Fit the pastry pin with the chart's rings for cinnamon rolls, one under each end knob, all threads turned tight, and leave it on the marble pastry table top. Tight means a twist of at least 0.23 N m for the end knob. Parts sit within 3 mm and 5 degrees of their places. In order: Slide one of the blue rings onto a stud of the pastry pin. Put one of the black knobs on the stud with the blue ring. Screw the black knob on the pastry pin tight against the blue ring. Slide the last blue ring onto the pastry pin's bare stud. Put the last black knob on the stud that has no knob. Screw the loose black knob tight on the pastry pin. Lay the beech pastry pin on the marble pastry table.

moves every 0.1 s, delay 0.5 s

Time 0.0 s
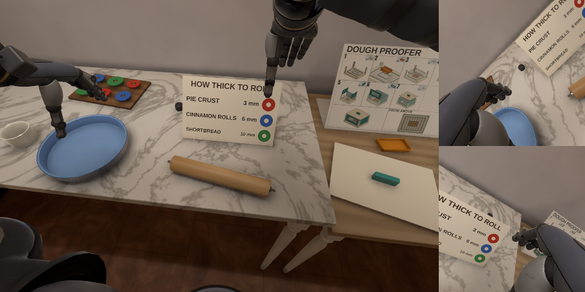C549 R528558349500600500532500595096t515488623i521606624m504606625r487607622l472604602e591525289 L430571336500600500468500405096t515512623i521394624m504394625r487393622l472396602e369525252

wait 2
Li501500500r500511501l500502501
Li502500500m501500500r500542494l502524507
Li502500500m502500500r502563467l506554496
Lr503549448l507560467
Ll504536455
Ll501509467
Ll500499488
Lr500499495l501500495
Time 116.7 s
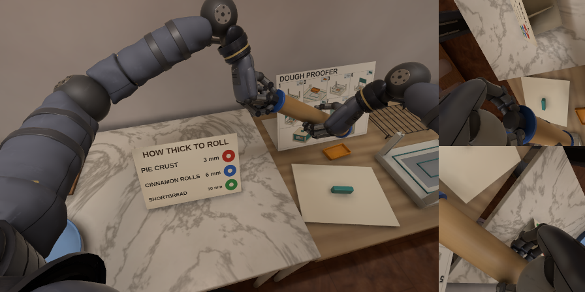C549 R571606369455549575473572436041t515518624i521574625m504574625r487575622l473573610e615565273 L532582362585550516539420545025t515472624i524433625m506432625r490457556l478458551e434562336

L499499498540524507500t500496499i500501499m500503499
L499499498530518505500t500501500i500499500m500499500
L500500499516510503500t500502500i500498500m500498500
L500500500505503501500t499503500i500497500m500497500
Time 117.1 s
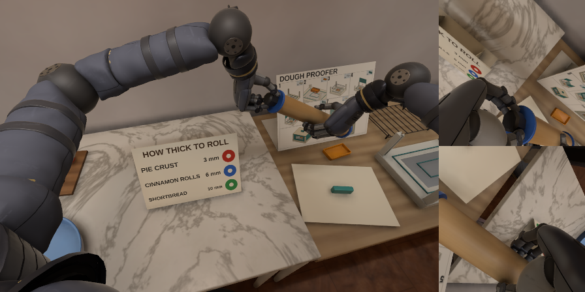C549 R571606369455549575473572436041t515518624i521574625m504574625r487575622l473573610e615565273 L532582362585550515553420473024t515472624i523433625m506432625r490457556l478458551e431558336

Lt499504500i500496500m500496500
Lt500506500i500495500m500496499r500501504l500501504
Lm500497500l500501503
Lr500502506l501502506
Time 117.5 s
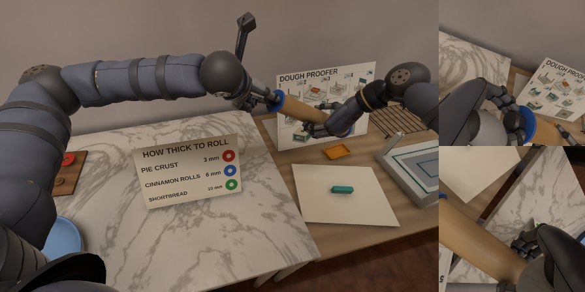C549 R571606369455549575473572436041t515518624i521574625m504574625r487575622l473573610e616565273 L532582361585550515542453422027t515474624i524432625m506431625r490457556l478458551e424558334

L499500499498498499500t500502500r500501503l500501503
L500500499489493498500l500500503
L500499500477487496500i500499501m501500500r500500502l500500502
L500499501465479493500
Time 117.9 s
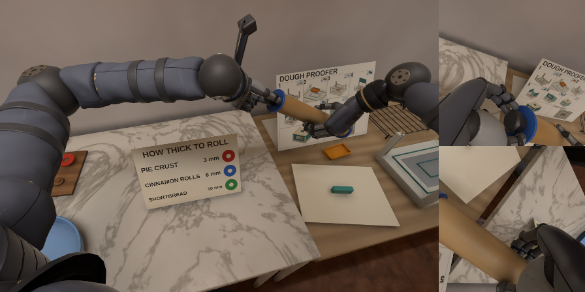C549 R571606369455549575472572436041t515518624i521574625m504574625r487575622l473573610e615565273 L532582362585551515541454421039t515480624i524426625m506426625r490458559l478459554e423558334

L500500501456474492500r500500502l501500501
L499500500451472491500r500500502l501500501
L499499499450471491500r500500502
L499500499451471491500
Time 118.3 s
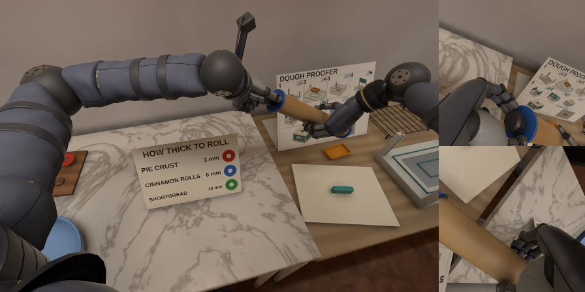C549 R571606369455549575472572436041t515518624i521574625m504574625r487575622l473573610e616565273 L532582362585550515545445430041t515481624i524426625m506425625r490459562l478460557e424558334

L500500499451471491500
L499500499451471490500
L499501498451471490500
L499501498451471490500
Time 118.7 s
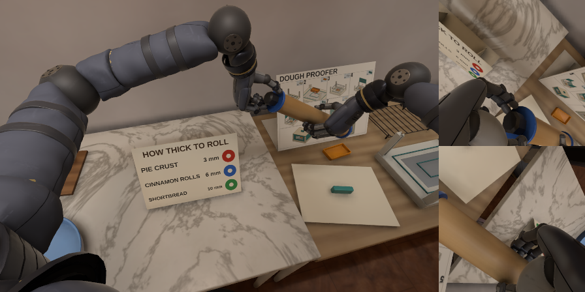C549 R571606369455549575472572436041t515518624i521574625m504574625r487575622l473573610e615565273 L532582362585550515551414498041t515481624i524425626m507425625r490459565l479461559e431559336

L499500499451471491500
L499500499451472491500
L500500498452471490500
L500500498452470490500
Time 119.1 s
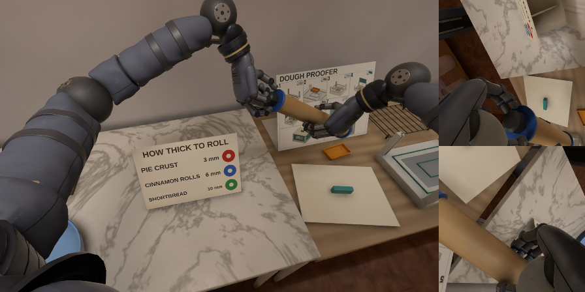C549 R571606369455549575472572436041t515518624i521574625m504574625r487575622l473573610e615565273 L532582362585551515519444580041t515481624i524425626m507425625r490459566l479461559e434567335

L499499498451471490500
L499499498451471490500
L500500498451471491500
L501500497451471491500
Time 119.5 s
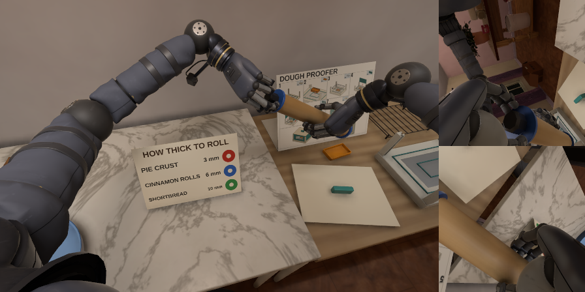C549 R571606369455549575472572436041t515518624i521574625m504574625r487575622l473573610e615565273 L532583362585551515481504598041t515481624i524425626m507425625r490459566l479461559e432575333

Rt499542485m501487497r501493498l500497499 L501499497452470491500
L500498497453471491500
L500497497453472490500
L501497499453471490500e486463512
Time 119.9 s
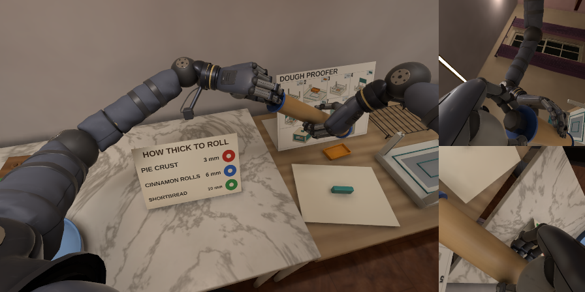C549 R571606369455549575472572436041t515518624i521574625m504574625r487575622l473573610e615565273 L532583362585551515450568554041t515481624i524425626m507425625r490459566l479461559e422588324

L500499500452470491500
L500501501451470492500
L500501500450471492500
L500500500450471492500e527494517
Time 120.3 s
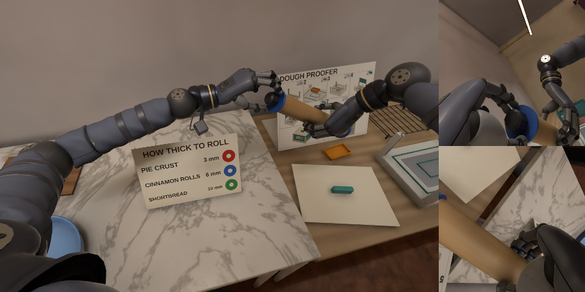C549 R571606369455549575472572436041t515518624i521574625m504574626r488575621l473573609e615565273 L532582362585551514454585474041t515481624i524425626m507425625r490459566l479461559e410590317

L500499500451471492500
L500498500451471492500e537495517
L500499500452471492500t500498501i500505500m500503500
L501498500459475493500t500496501i500506500m500505500
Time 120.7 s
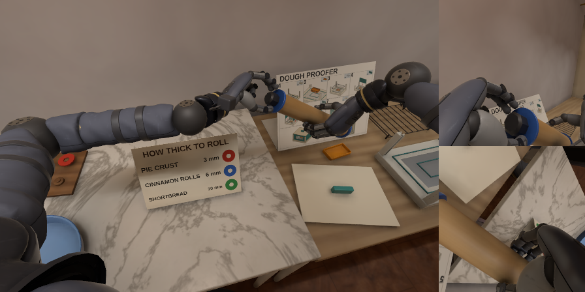C549 R571606369455549575472572436041t515518624i521574625m504574626r488575621l473573609e615565273 L532582362586549515490545411041t515481624i524425626m507425625r490459566l479461559e408578323

L501498500468481495500t500496500i500506499m500505500e524497508
L500498501482490497500t500495500i500505500m500505500
L499498500495497499500t500495500i500503500m500504500
L499499499509505501500t500499500i501500500m500501500
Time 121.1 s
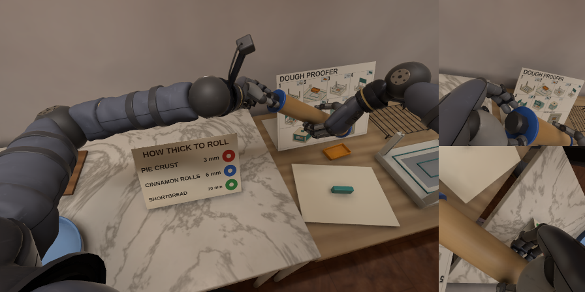C549 R571606369455549575472572436041t515518624i521574625m504574626r488575621l473573609e615565273 L532582362585550515531473409041t515481624i524425626m507425625r490459566l479461559e420576329

L500499499521512504500t501492498i500504499m499504498r500500499
L500500499534520506500t501483496i499508498m499508497r500500497l500500497
Rr500494499 L499500499545526508500t501482495i498509498m500509497e466502488
L498500499550529509500m500510497r500500497
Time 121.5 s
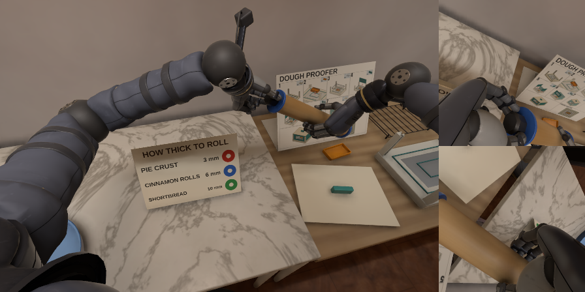C549 R571606369455549575472572436041t515518624i521574625m504574626r488575621l473573609e615565273 L532582362585550515547440435029t515476625i524432626m507432625r490459566l479461559e430575332

L499499499551530509500t499486496i499507498r500500497l501499498
L499499498551530509500t499489497i500506498m500508498l501499498e467502483
L499500499551530509500t498490498i500504499m500506498r500500497l500499498
L500500499551530509500t498491498i500503499l500500498
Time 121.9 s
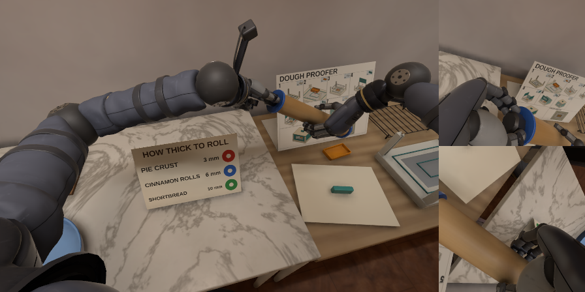C549 R571606369455549575472572436041t515518624i521574625m504574626r488575621l472573609e615565273 L532582362585550515533471410024t516473624i524435625m506433625r490459564l479460557e425576331

L500500499551530509500t498493499i499502500m500505499r500499497l500500498
R500499499500499500500 L499501499550530509500t499494499i499501500m500504499l500499498
L498503500549529509500t499495499i499500500m500503499r499499499
L498503501549529509500t499497499l500500501
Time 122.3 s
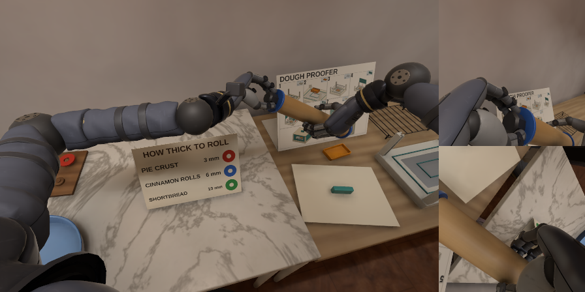C549 R571606369455549575472572436041t515518624i520574625m504575626r487575622l472573609e616566273 L532582362585550515490544411024t516473624i524436625m506433625r490460560l479460555e411577324

L499501502549529509500i500499500m500502499r500500502
L500499501550530509500t499498499r500500503l501501502
L500498501550530509500t499495499i500501500m500503499r500500503l501501502
L500498501550531509500t499492498i500503499m500505498r500500501l500500501
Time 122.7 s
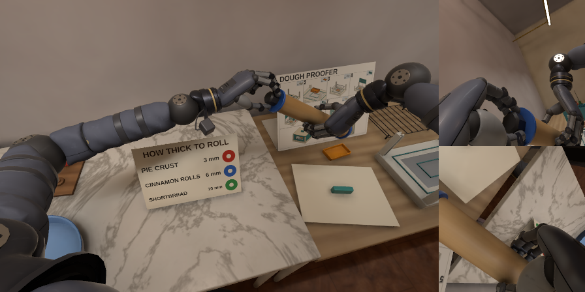C549 R571606369455549575472572436041t515518624i520575625m504574626r487575622l472572609e615566273 L533582361585551515454585476025t515474624i523436625m506433626r491459557l479459552e408586318

L500498501551531509500t499489498i500505499m500506498r500499498l500499499
L500497500551530509500l500499498
L500497500550530509500r500499497l500499498
L500497500550530510500t499491498i499503499l500499498
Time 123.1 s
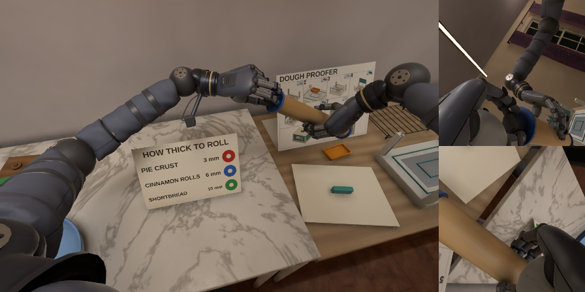C549 R571606369455549575472572436041t515518624i520575625m504575626r487575622l472572609e615566273 L532583362585551515450566556026t515475624i523435625m506433625r490459560l479459554e419592321

L500497500550530510500t499494498i499502499m500505499r500499498
L501498499550530510500t498495499m500504499l500500499
L500498499550530509500t498496499i500502500r500500501l501501500
L500498499550530509500t499493499m500505499l501501501
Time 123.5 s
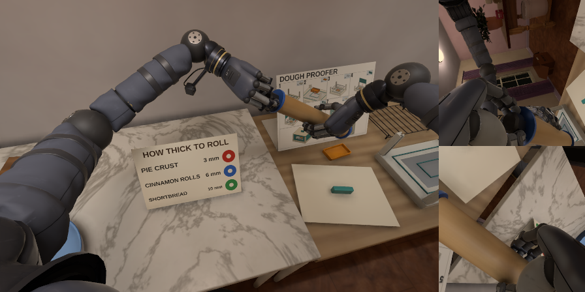C549 R571606369455549575472572436041t515518624i520575625m504575626r487575622l472572609e615566273 L532583362585550515482499598024t515474624i524436625m506433625r490458558l478459553e430580330

L500498500550529509500r499500500
L500498499551529509500t499494499m500504499
L500499499551529510500t499496499
Rt500542485m500486496l501497500 L500499499550529510500t499497499i500501499m500503499r500501501l500500501
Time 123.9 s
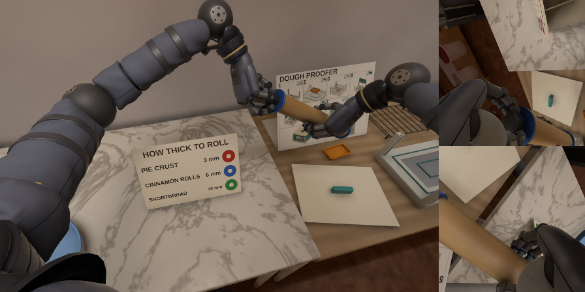C549 R571606369455549575472572436041t515518624i520575625m504575626r487575622l472572609e615566273 L532583362585550515527433569025t515474624i523436625m506433625r490457556l478458551e436568335

L500499499549529509500t499498499m500502499
L500499499542525507500t500499500i499500500m500501500
L499499499533520506500t500499500i500499500m500499500r500499499l500500499
L499500499519511504500t500501500i500498500m500498500
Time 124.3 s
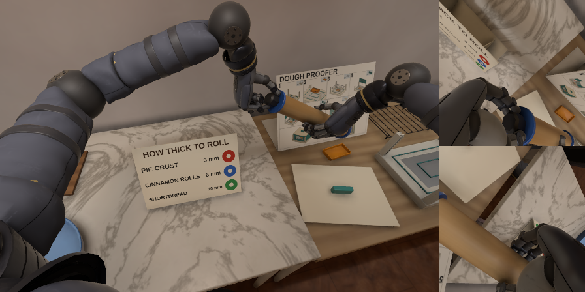C549 R571606369455549574473572436041t515518624i520575625m504575626r487575622l472573609e615566273 L532583362585550515552415490025t515474624i524436625m506433626r490457557l479459552e432561336

R500498499 L500500499507504501500t500503500i500497500m500497500
Lt500504500i500496500m500496500
Lt500506500i500491500m500494500r500500502l501500502
Lt500504500l500500503
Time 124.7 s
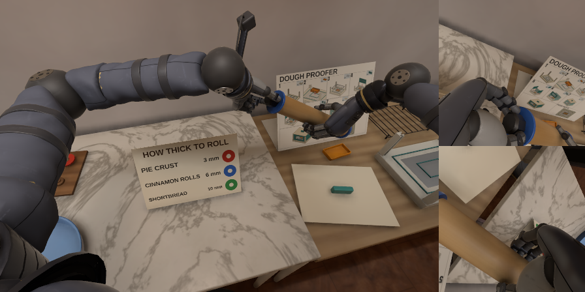C549 R571606369455549574473572436041t515518624i520575625m504575626r487575622l473573609e615566273 L533582362585550515542451424027t515476624i523435625m506433626r490458558l478459553e425560334

Lr500503504l500501504
Li500499500r500501503l500500503
L499500500499499500500l501502503
L499500499491494498500r500500502l501501503
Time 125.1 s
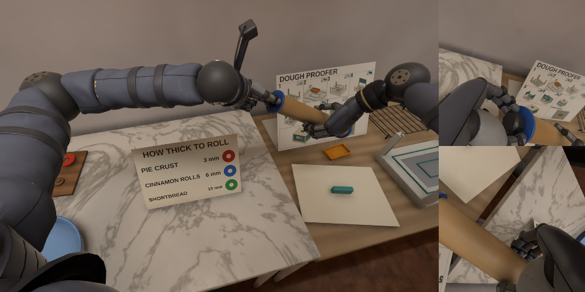C549 R571606368455549574473572436041t515518624i520575625m504575626r487575622l473573609e615566273 L533583362585550515537461416034t515479624i524431625m506428626r490457557l478459552e422560334

L499500499480488496500r500500502
L499500499467480494500r500500502
L499500500457474492500r500500502
L500500499452472491500e516501504
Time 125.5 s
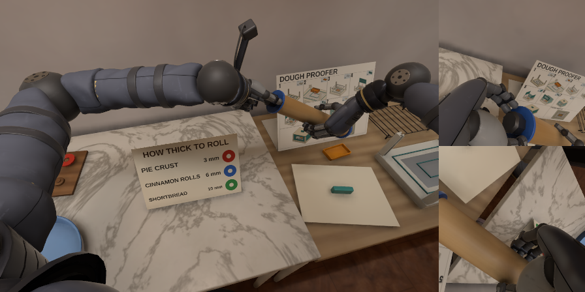C549 R571606368455549574473572436041t515518624i520575625m504575626r487575622l473573609e615566273 L533583362585550515538461416042t515482624i524425625m506425626r490459561l478460556e423560334

L499500499451471490500
L499500499450471490500r500501501
L499501499450472491500l500500501
L499500499451472491500
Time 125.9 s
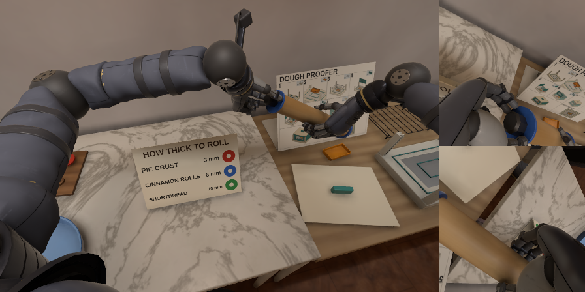C549 R571606368455549575473572436041t515518624i520575625m504575626r487575622l473573609e615566273 L532583362585550515550432446042t515482624i524425625m506425626r490459564l478461559e426560335

L499500499451471491500
L500500499451471490500
L500500499451471490500
L499500499451471490500
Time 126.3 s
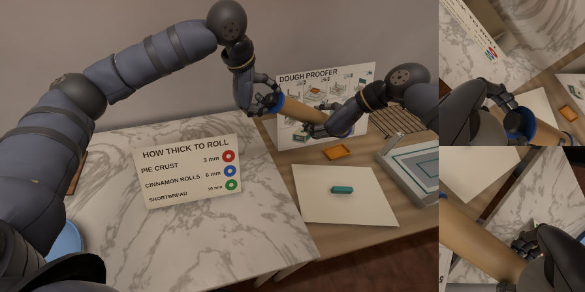C549 R571606368455549575473572436041t515518624i520575625m504575626r487575622l473573609e615566273 L532583362585550516545415527042t515482624i524425625m506425626r490460565l478461559e433562336

L499500498451471490500
L499500498451471490500
L499500498451471490500
L500500498451471490500
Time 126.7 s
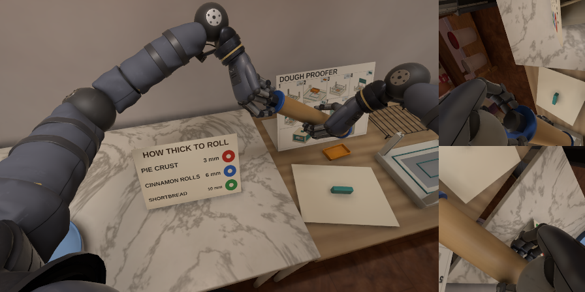C549 R571606368455549574473572436041t515518624i520575625m504575626r487575622l473573609e615566273 L532583362585550516509457590042t515482624i524425625m506425626r490460566l478461560e435570335

L500500497451471490500
L500499497451471490500
L500499498452471490500
L500499498453472491500
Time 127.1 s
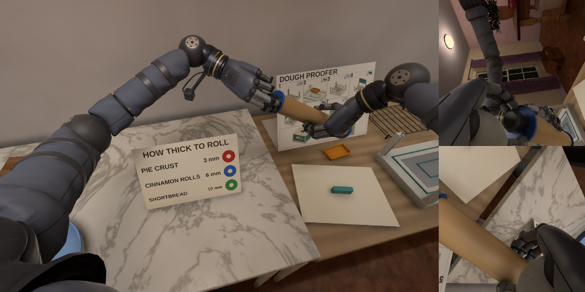C549 R571606368455549574473572436041t515518624i520575625m504575626r487575622l473573609e615566273 L532583362585550516467529590042t515482624i524425625m506425626r490460566l478461560e429582329

L501498497454473491500
L502497497455473491500
L500497499454472491500e488457517
L498499501453471491500e500469516
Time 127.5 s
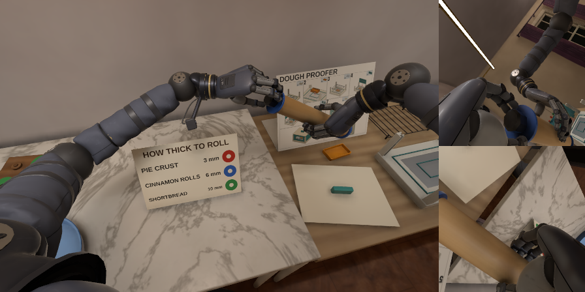C549 R571606368455549574473572436041t515518624i520575625m504575626r487575622l473573609e615566273 L532583362585550515448581527042t515482624i524425625m506425626r490460566l478461560e418593319

L499502500451471492500
L500500500451471491500
L500500500451471492500e529494517
Rt501542485i500476493m501485495l500497500 L501499500450471492500
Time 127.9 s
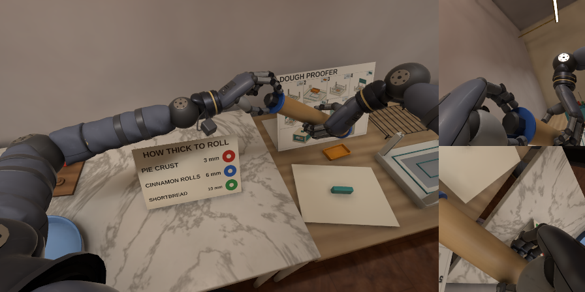C549 R571606368455549574473572436041t515518624i520575625m504575626r487575622l473573609e615566273 L533583361586549515463579450042t515482624i524425625m506425626r490460566l478461560e407585318

L501498500450471491500e537494517
L501499500455474492500t500495500i500504500m500506499
L500498500464479494500
L500498500477486496500t500493500i500510500m500505500
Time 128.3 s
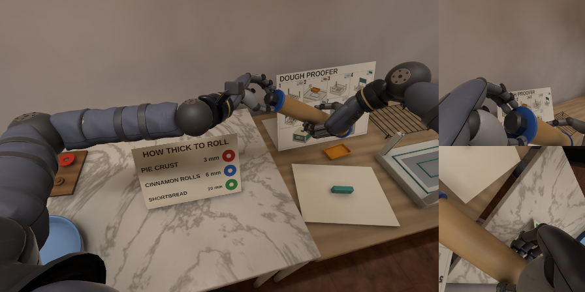C549 R571606368455549574473572436041t515518624i520575625m504575626r487575622l473573609e615565273 L532583362586549515503524403042t515482624i524425625m506425626r490460566l478461560e411577324

L500499500490494498500t500496500i500504500m500504500
Lt500496500i500504500m500504500
L499499499500500500500t501494498i500503499m500503499l501500499
Lt502480494i499509498m500508497r500499498l501500498
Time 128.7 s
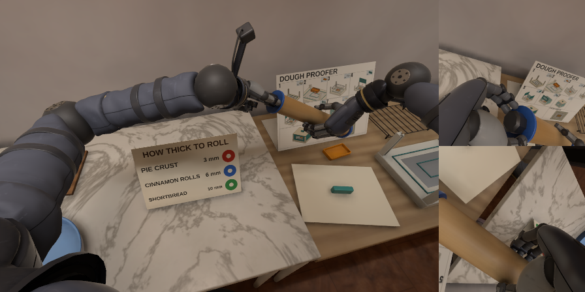C549 R571606368455549574473572436041t515518624i521574625m505574626r487575622l472573609e615566273 L532583362586550515539457419037t515479624i524427625m506428625r490460566l478461560e424575331

Lt503469488i498514495m499514494r500500497l501500497
L500499500506503501500t502475492i498512497m499512495r500500497
L500499500516509503500m499513495r500500497l501500497
L499500499528517505500t502478493r500500497e479498494
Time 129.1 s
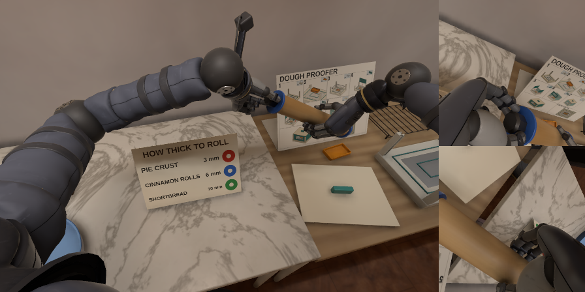C549 R571606368455549574473572436041t515518624i521574625m505574626r487575622l473573609e615566273 L532583362585550515545445430028t515475625i524433625m506432625r490460566l478461560e429575332

L499500499541524508500t501479493i499511497m500512496r500500497l500500498
L499499498549529509500m501511496r500500497l500500498
L499500498551530509500t500478493l500500498e464503483
L499500498551530509500t500477493m500512496r500499498l500499498
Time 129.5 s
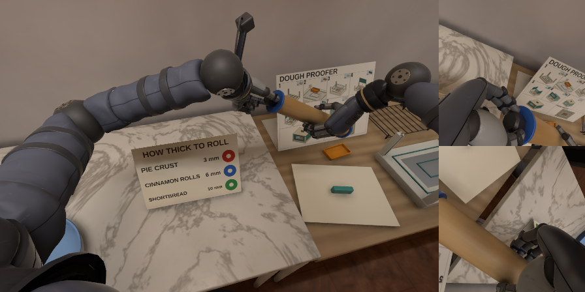C549 R571606368455549574473572436041t515518624i521574625m505574626r487575622l473573609e615566273 L532583362585550516543450425024t515472624i523434625m506432625r490460563l479461557e428575332

L499500498552530509500
L499500498551529509500t500479493r500499498l500499498
L500500498548528509500t500480494i498510497m500511496r500499499
L500501499546527509500t500482494i498508497m500510496l500499499
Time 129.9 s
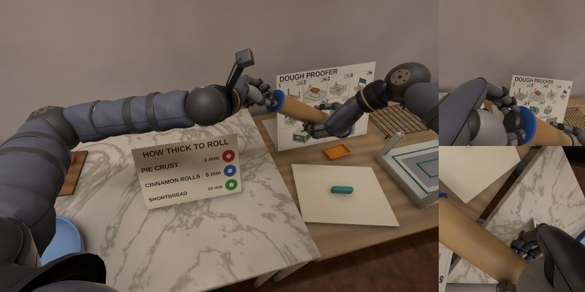C549 R571606369455549575473572436041t515518624i521574625m505574626r487575622l473572609e615566273 L532583362585550515513508401024t516472624i524435625m506432625r490460559l479460554e418576328

L499502500544526509500t500483495r499498499
L498503501544526508500i499508498m500509497
L499502500546528508500t500480494i499509498m500510496
L499501500549529509500t500479493i499510497m500511496
